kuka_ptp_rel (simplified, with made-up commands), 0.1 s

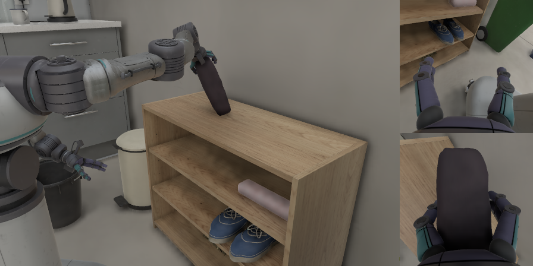R joints 95 43 97 48 64 55 -105, 554 -381 791, 72 -25 -65, 19 -83 52, 62, tips 0 -39 96, 8 33 97, -8 35 97. L joints 74 11 42 80 51 -29 -60, 270 -70 513, -10 -90 -42, -98 2 18, 83, tips 0 50 96, 8 -49 97, -8 -49 97. Torso joints 65. Camera -496 -503 978, 91 13 -38, 13 -99 -2

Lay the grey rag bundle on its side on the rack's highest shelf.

R: GRIP(53.7)
R: SET_thumb({thumb_x 0.0, thumb_y 1.4, thumb_z 0.0})
R: SET_index({index_x 0.0, index_y -1.0, index_z 0.0})
R: SET_middle({middle_x 0.0, middle_y -1.4, middle_z -0.1})
